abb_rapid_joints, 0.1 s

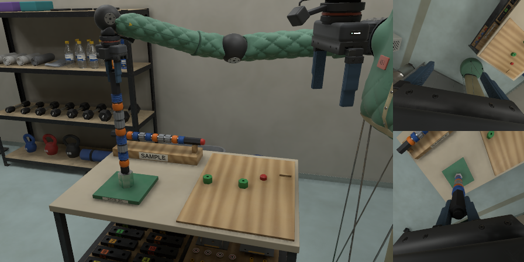R joints 84 12 -51 41 -123 108 148, 1077 -178 1244, 0 0 -100, -80 60 0, 29. L joints 143 76 -125 123 109 -98 44, 574 445 1343, 0 0 -100, 0 -100 0, 110. Torso joints 809. Base. Camera 861 1014 1503, -6 -93 -37, -100 7 -2
T_ROB_R: MoveAbsJ [83.7,12.2,-51.4,41.2,-123.4,107.7,148.4], vmax, fine, tool0;
T_ROB_R: g_MoveTo 28.9;
T_ROB_L: MoveAbsJ [143.2,76.0,-124.7,122.9,108.7,-98.0,44.4], vmax, fine, tool0;
T_ROB_L: g_MoveTo 110.0;
Set_torso [809.4];
Set_base [0.0,0.0,0.0];

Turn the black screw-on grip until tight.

T_ROB_R: MoveAbsJ [83.8,12.1,-51.5,40.9,-123.5,107.7,148.3], vmax, fine, tool0;
T_ROB_R: g_MoveTo 46.9;
